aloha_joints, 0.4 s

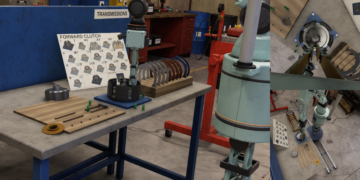R joints -27 41 137 0 2 -4, 494 232 94, -1 0 -100, 50 -86 0, 10. Torso joints 241. Camera -522 1673 535, 55 -79 -27, -81 -59 8
[-0.464, 0.713, 2.393, 0.000, 0.042, -0.062, 0.06, 0.241]

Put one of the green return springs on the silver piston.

[-0.464, 0.728, 2.396, -0.013, 0.019, -0.049, 0.00, 0.241]
